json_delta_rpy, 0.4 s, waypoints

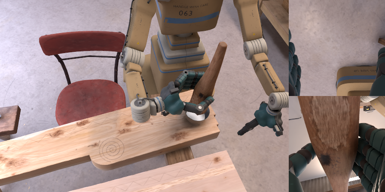R 643 -132 861, -19 98 -3, -98 -19 11, 68, tips 0 -50 180, 43 44 184, 14 44 184, -14 44 184, -43 44 184. L 680 242 482, 0 0 -100, 0 -100 0, 156, tips 0 97 180, 43 -93 183, 14 -93 183, -14 -93 183, -43 -93 183. Camera 1226 -487 1699, -58 12 -81, 19 98 1

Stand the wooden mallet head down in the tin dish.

{"right": {"position": {"x": 0.2, "y": 1.5, "z": -31.7}, "rotation": {"roll": 0.4, "pitch": -0.5, "yaw": 0.0}, "grip": 0.34, "thumb": {"thumb_x": 0.0, "thumb_y": 20.7, "thumb_z": -3.0}, "index": {"index_x": 0.0, "index_y": -9.4, "index_z": -1.3}, "middle": {"middle_x": 0.0, "middle_y": -10.4, "middle_z": -1.3}, "ring": {"ring_x": 0.0, "ring_y": -10.4, "ring_z": -1.3}, "little": {"little_x": 0.0, "little_y": -9.4, "little_z": -1.3}}, "left": {"position": {"x": 0.1, "y": -0.3, "z": 0.2}}}
